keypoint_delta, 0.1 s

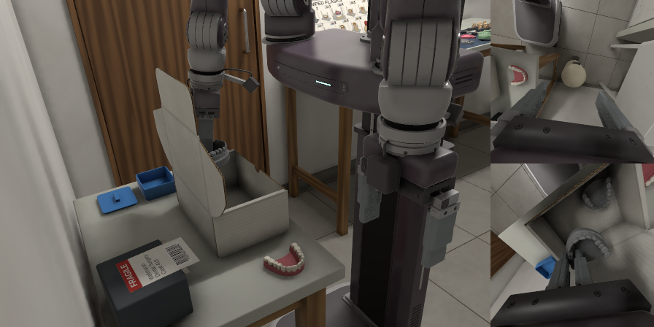R -111 337 758, -14 99 0, 11 1 -99, 15. L 167 324 410, 1 100 0, 46 0 -89, 94. Base. Camera 1346, -4 46 89, 100 8 0

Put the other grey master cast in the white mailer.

R520509459507500497497500508 L500500499499501501499500501 B500500500
